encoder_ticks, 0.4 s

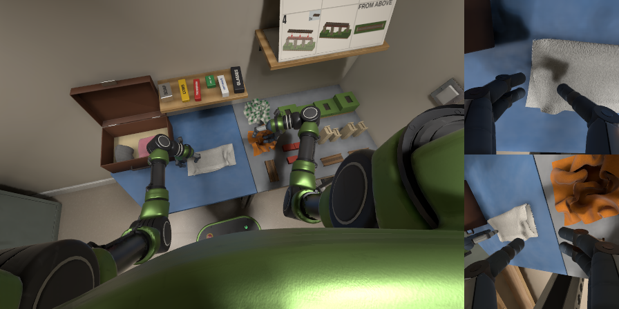R joints 28 4 90 71 -104 89, 488 -249 157, 13 48 -87, -22 -84 -50, 47, tips 0 -33 146, 12 31 147, -12 32 147. L joints -5 6 79 42 -83 90, 495 108 39, 0 -3 -100, 0 -100 3, 43, tips 0 30 145, 12 -30 146, -12 -30 146. Torso joints 756. Base. Camera 92 -15 939, 40 -10 -91, -24 -97 0
2371,2098,3071,2850,865,3063,47,0,-33,146,12,31,147,-12,32,147,1993,2118,2942,2525,1105,3071,43,0,30,145,12,-30,146,-12,-30,146,756,0,0,2048

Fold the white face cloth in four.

2371,2098,3071,2850,865,3063,48,0,-33,146,12,32,147,-12,31,147,1994,2124,2899,2532,1134,3042,46,0,32,145,12,-30,147,-12,-30,147,756,0,0,2048
